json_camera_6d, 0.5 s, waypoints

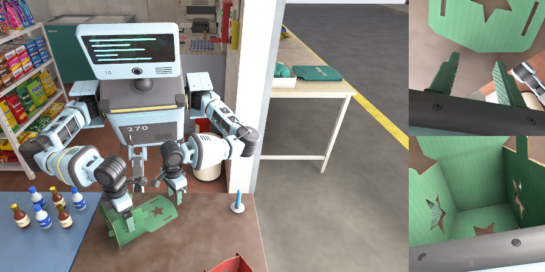R -270 271 867, 0 82 57, 62 44 -64, 102. L -115 234 993, -2 83 56, -62 -44 65, 46. Base. Camera 1606, 0 -82 -57
{"right": {"position": [-0.270, 0.271, 0.867], "rotation": [0.781, -0.356, 0.513, 0.624, 0.444, -0.643], "gripper": 0.102}, "left": {"position": [-0.115, 0.234, 0.993], "rotation": [-0.785, 0.333, -0.523, -0.620, -0.445, 0.646], "gripper": 0.046}, "base": [0.000, 0.000, 0.000]}

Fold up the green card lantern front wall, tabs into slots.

{"right": {"position": [-0.270, 0.275, 0.870], "rotation": [0.782, -0.355, 0.513, 0.624, 0.445, -0.643], "gripper": 0.102}, "left": {"position": [-0.116, 0.248, 1.001], "rotation": [-0.785, 0.368, -0.499, -0.619, -0.447, 0.645], "gripper": 0.046}, "base": [0.000, 0.000, 0.000]}
